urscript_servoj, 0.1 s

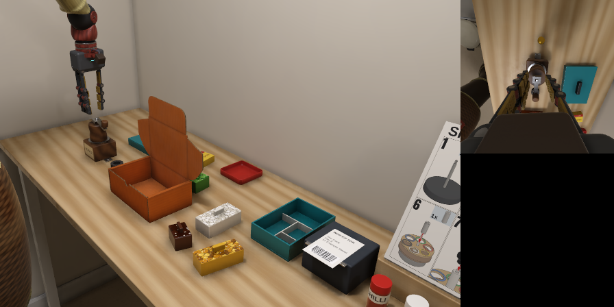R joints -14 32 21 83 0 43 -62, 652 161 175, 0 0 -100, 97 -24 0, 38. Torso joints 364. Base. Camera -283 -847 625, 80 43 -43, 48 -88 2
servoj([-0.2527, 0.5524, 0.3724, 1.4546, 0.0042, 0.7578, -1.0811])
rq_move(181)
set_torso([0.364])
set_base([0.000, 0.000, 0.0000])

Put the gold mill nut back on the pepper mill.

servoj([-0.2863, 0.5998, 0.3534, 1.3977, 0.0032, 0.7877, -1.2124])
set_base([0.000, 0.000, -0.0002])
